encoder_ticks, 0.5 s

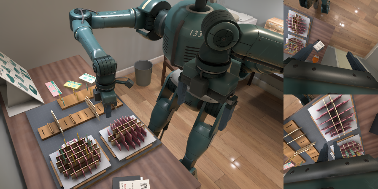R joints 96 27 -100 104 -89 82 -82, 435 -74 153, 4 -2 -100, 38 93 0, 18. L joints 133 58 -104 103 -63 107 -133, 395 284 383, 0 0 -100, 0 100 0, 110. Torso joints 391. Base. Camera 778 477 771, -53 -56 -64, -73 69 0
3143,2358,910,3226,1039,2983,1116,18,3556,2702,868,3222,1336,3261,536,110,391,0,0,2048

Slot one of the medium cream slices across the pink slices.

3165,2493,885,3304,1038,2990,1300,18,3556,2702,868,3223,1336,3261,536,110,391,0,0,2048
